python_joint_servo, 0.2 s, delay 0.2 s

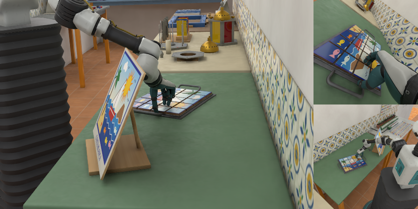R joints -16 65 53 132 -50 -90, 264 -622 827, 12 7 -99, 92 36 14, 61, tips 15 8 124, 24 85 125, 6 83 125, -10 43 57, -22 41 51. Torso joints 451. Base. Camera -713 -1850 1341, 58 75 -31, 78 -62 -4
arm.servo_j([-0.278, 1.127, 0.927, 2.301, -0.871, -1.566])
arm.gripper.move(0.061)
arm.move_thumb(0.015, 0.008, 0.124)
arm.move_index(0.024, 0.085, 0.125)
arm.move_middle(0.006, 0.083, 0.125)
arm.move_ring(-0.010, 0.043, 0.057)
arm.move_little(-0.022, 0.041, 0.051)
torso.move(0.451)
base.move(0.000, 0.000, 0.000)

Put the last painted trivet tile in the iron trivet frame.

arm.servo_j([-0.316, 1.158, 0.963, 2.340, -0.851, -1.557])
arm.gripper.move(0.081)
arm.move_thumb(0.015, -0.002, 0.124)
arm.move_index(0.024, 0.096, 0.125)
arm.move_middle(0.006, 0.096, 0.125)
arm.move_ring(-0.010, 0.041, 0.064)
arm.move_little(-0.022, 0.040, 0.057)
